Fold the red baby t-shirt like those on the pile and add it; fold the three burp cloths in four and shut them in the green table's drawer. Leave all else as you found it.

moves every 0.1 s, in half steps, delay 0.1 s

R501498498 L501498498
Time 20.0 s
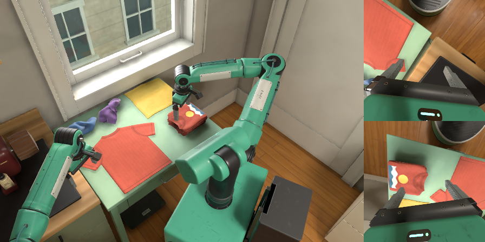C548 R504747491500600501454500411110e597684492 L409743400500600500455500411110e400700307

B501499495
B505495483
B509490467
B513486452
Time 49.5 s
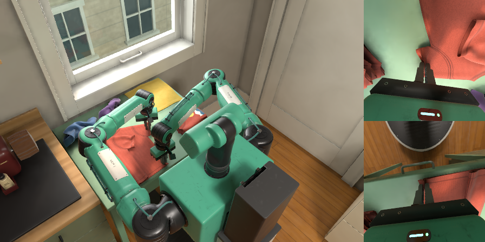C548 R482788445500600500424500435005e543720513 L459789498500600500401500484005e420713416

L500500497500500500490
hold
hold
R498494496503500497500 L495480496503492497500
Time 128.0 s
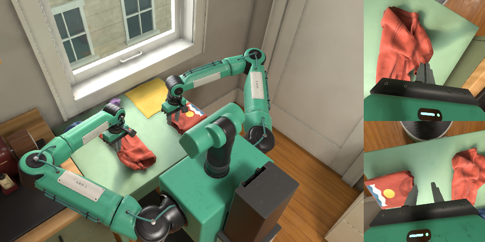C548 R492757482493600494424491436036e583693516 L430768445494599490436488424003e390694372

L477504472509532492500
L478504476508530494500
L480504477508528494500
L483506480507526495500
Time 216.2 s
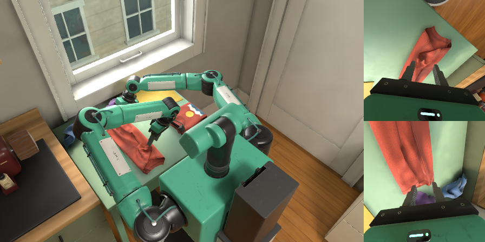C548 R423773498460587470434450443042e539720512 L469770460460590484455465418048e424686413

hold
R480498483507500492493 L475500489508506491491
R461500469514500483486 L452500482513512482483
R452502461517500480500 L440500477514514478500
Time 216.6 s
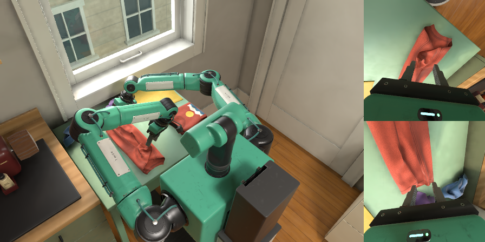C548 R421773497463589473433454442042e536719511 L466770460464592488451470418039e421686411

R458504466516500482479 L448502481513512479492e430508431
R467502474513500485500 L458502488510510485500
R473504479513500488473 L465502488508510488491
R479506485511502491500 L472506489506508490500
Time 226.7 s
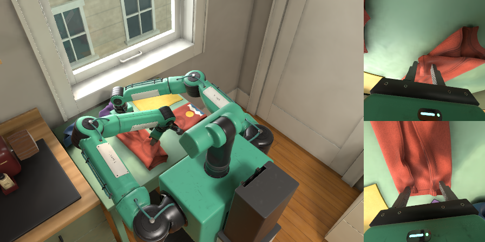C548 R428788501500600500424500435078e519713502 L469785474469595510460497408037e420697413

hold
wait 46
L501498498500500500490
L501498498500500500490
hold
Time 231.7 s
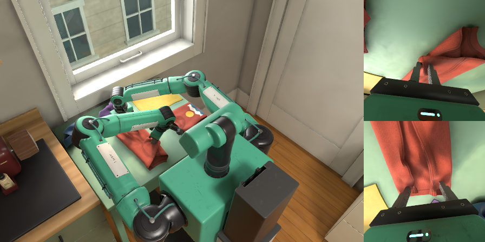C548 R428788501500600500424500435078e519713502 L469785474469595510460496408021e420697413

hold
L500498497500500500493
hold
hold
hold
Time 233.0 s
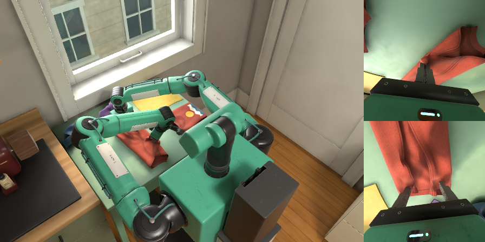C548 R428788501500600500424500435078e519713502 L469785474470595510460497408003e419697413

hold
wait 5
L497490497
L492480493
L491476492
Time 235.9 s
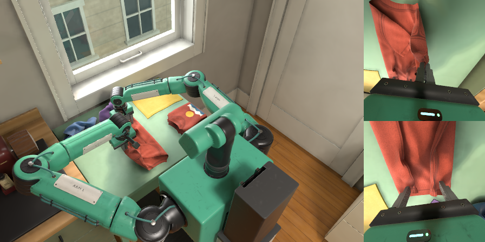C548 R428788501500600500424500435078e519714502 L436770449494598518420506441003e389693367

L471536475503518497500
L477538480504514498500
L482536484506512500500
L491522489
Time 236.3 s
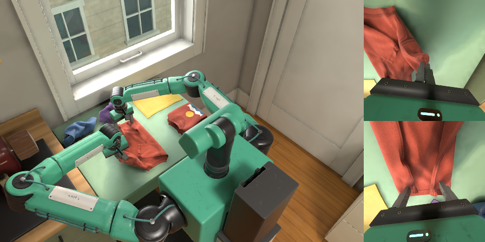C548 R428788501500600500424500435078e519714502 L430779444499598521413509452003e384700356

L498508496
L503500500500500500500
L503498500
hold
hold
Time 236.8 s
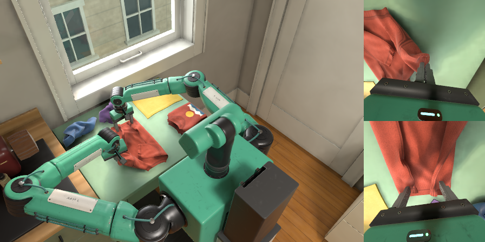C548 R428788501500600500424500435078e519714502 L429781443499597522412510454003e384702354

hold
L495502493500504500500
L490508484500508497500
L487510478500510497500
L487510478500510497500
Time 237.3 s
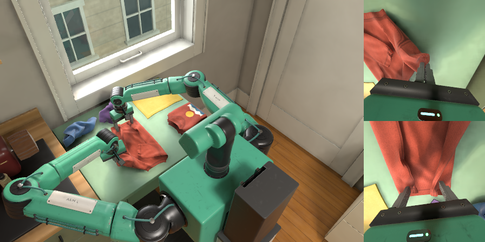C548 R428788501500600500424500435078e519714502 L428782442501597522411511456003e383703351

L489510480500510497500
L489508482500508497500
L494504489500506500500
hold
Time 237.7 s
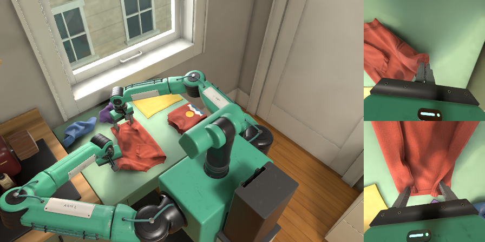C548 R428788501500600500424500435078e519714502 L425784438504597522408513463003e382705345

hold
hold
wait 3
L504498501
hold
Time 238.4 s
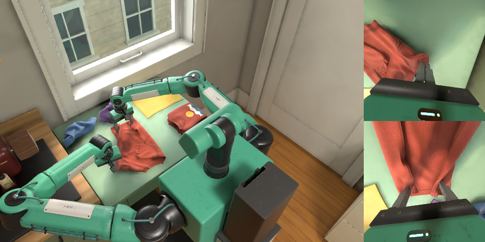C548 R428788501500600500424500435078e519714502 L424784437504597522408512464003e382705345

hold
hold
L507482504496494505500
L515468510492488509500e510466543
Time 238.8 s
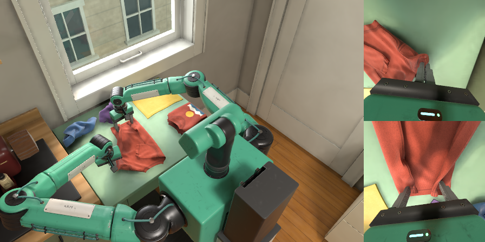C548 R428788501500600500424500435078e519714502 L425784437504597522408512464003e382705345

L523464517490486512500e514462560
L527466521490484515500
L533466526488480516500
L539464531489478519500
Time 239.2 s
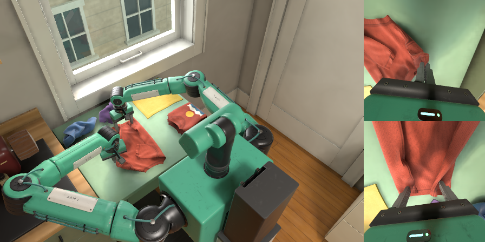C548 R428788501500600500424500435078e519714502 L429778440494599515411502454003e385698356

L547470535489476519500
L552478537490474521500
L552492537492474522500
L554502539490476523500e568482608
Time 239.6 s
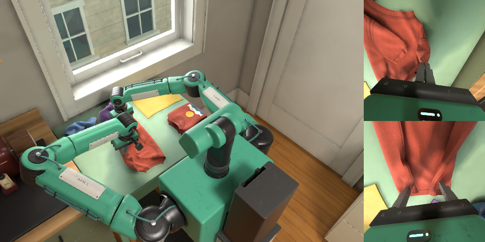C548 R428788501500600500424500435078e519714502 L438772448478598505422486439003e393690377

L552508537492476525500e574486604
L549512535495478524500
L543516529495480524500
L536520526495482524500
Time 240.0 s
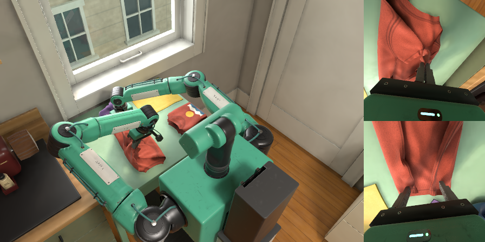C548 R428788501500600500424500435078e519714502 L449773456461592493439469427003e409687399

L531524522495484524500
L528528519495484524500
L525534517495486524500
L519534511493488523500
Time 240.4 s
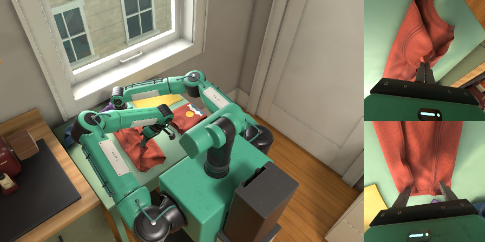C548 R428788501500600500424500435078e519714502 L456779462447583483456456422003e424691415

L510520506497494516500
L504506501
hold
hold
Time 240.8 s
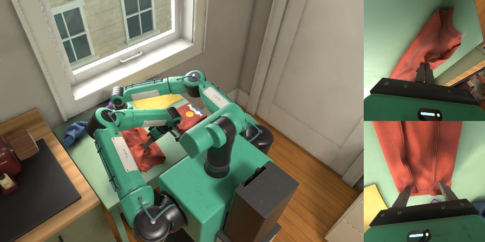C548 R428788501500600500424500435078e519714502 L459784464439576478465449421003e433695421

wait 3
L500498497
hold
hold
L504502501502500501500
L510504503505502504500
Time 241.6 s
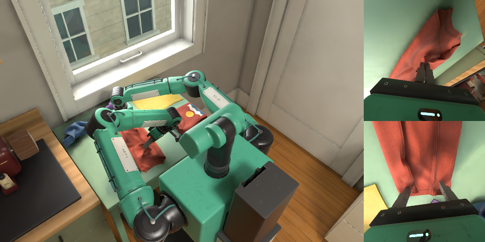C548 R428788501500600500424500435078e519714502 L459784463439576478465449421003e432695421

L515506505506502505500
L516504503506502505510
L507500498505502504500
L501496493503502503508
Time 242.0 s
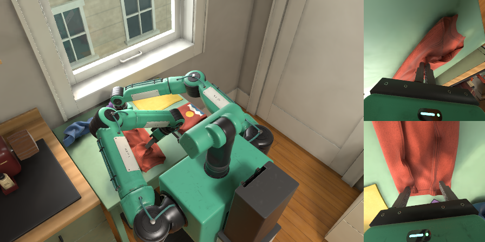C548 R428788501500600500424500435078e519714502 L461785465436575482466451420013e435696423

L498494490500500500500
L495494490500500500509
L495494490500500500500
L499494492
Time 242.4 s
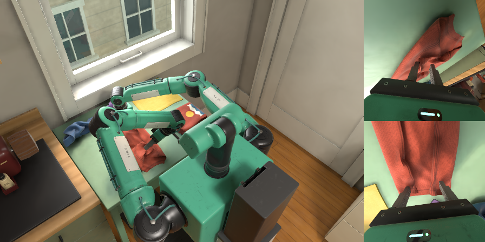C548 R428788501500600500424500435078e519714502 L461784463435574483465451420030e435694422

L513486498503502500500
L524478505507504498500
L524474505511504494500
L517472504513502490500
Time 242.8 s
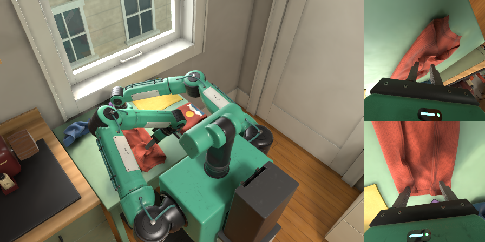C548 R428788501500600500424500435078e519714502 L463781463435575486464454419030e435692422

L504472501515498486500
L498472499513496482500
L493476499514494481500
L491480498513492482500
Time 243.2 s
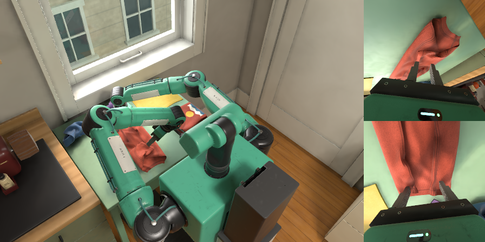C548 R428788501500600500424500435078e519714502 L465776464443582493460466415030e430688418

L490484499512492484500
L490484499512494484500
L487484497514492481500
L484484497515490479500
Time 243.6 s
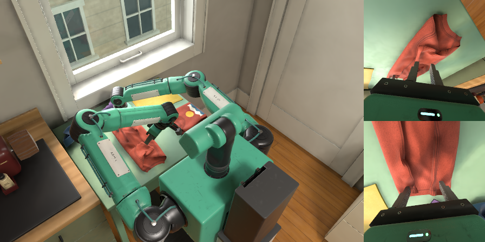C548 R428788501500600500424500435078e519714502 L463772464455589499461479410030e421687411

L481484497515490479500
L484484497514492481500
L489488498509494487500
hold
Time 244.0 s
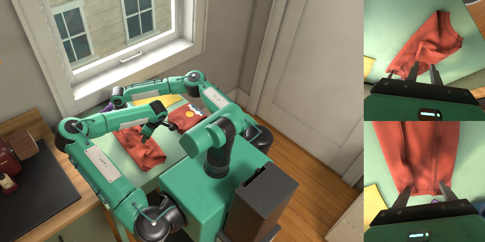C548 R428788501500600500424500435078e519714502 L459769464469595507466495406030e410688401

hold
hold
L508520499500508503493
L517542499500516503486
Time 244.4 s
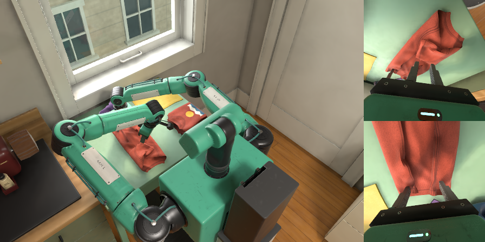C548 R428788501500600500424500435078e519714502 L459768464471596507467497406030e409688400

L517546499502514501500
L511542499502510501500
L507540498e507518514
L504536498
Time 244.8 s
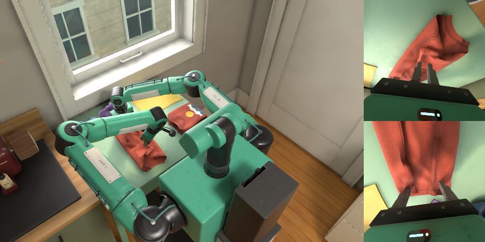C548 R428788501500600500424500435078e519714502 L462777464471595511458497409016e410693403

L503528500
L503522500
L496512502502494501500
L488504505503486503500
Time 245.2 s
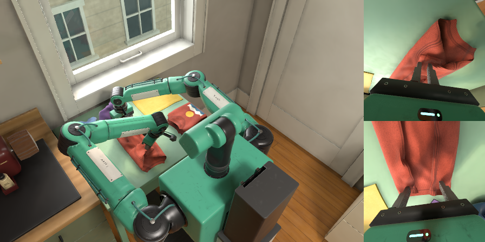C548 R428788501500600500424500435078e519714502 L462784464471595511457497410016e411696405

L482500511503478503500
L478500513503472503500
L482500511505476504500
L485500508503482503500
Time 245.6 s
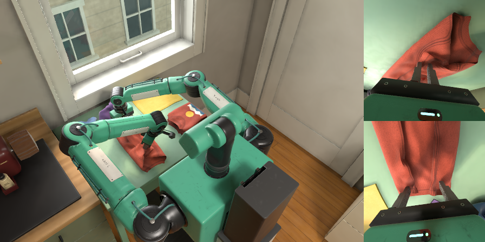C548 R428788501500600500424500435078e519714502 L459785466468594508472498404016e411697406

L492502503502490501500
L497506500502498501503
L501500498500500500500
L504488495501500498505
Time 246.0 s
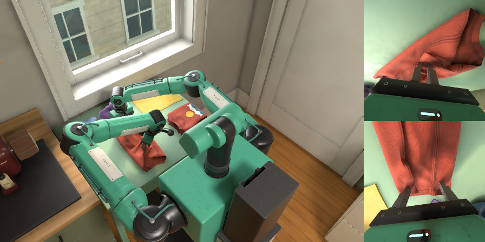C548 R428788501500600500424500435078e519714502 L456786467466594507480500402016e412698406

L504472493502498494500
L502460489505498491503
L503448487505498488500
L506442484504498490500
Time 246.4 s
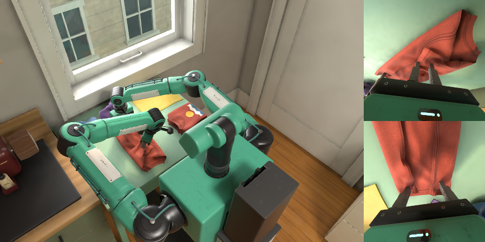C548 R428788501500600500424500435078e519714502 L457781466469595508481502402024e409695403

L503460490502498494500
L501486496
hold
hold
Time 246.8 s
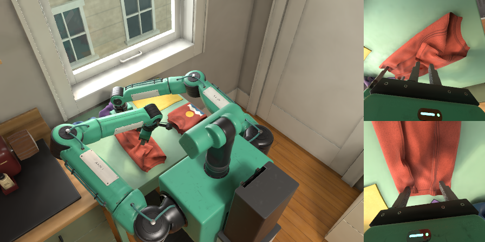C548 R428788501500600500424500435078e519714502 L458773464474596510482505402024e407692399

L500502484497510497500
L498506472493522496497
L496506468491528495500
L497508466490528496497
